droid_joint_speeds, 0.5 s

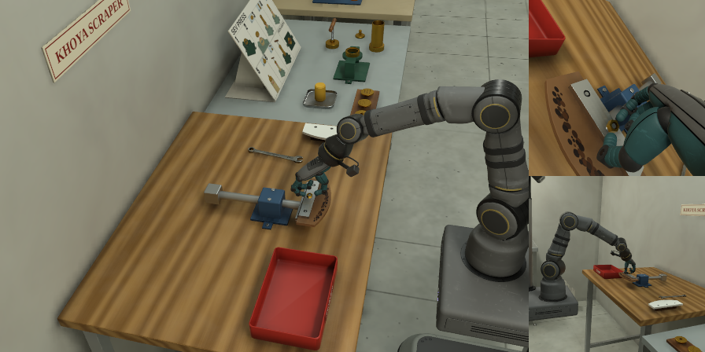R joints 30 9 24 109 21 31 -40, 513 -8 75, -1 0 -100, 96 29 -1, 11, tips 14 23 90, 14 56 91, 6 37 61. Torso joints 462. Base. Camera 272 1031 1023, 25 -73 -63, -96 -28 -6

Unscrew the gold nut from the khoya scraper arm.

[-0.73, 0.02, -0.34, -0.04, -1.80, 0.39, 3.03, 0.87, 0.000, 0.000, 0.000, 0.000, 0.000, 0.000, 0.000, -0.001, 0.003, 0.000, 0.000, 0.000, 0.000]
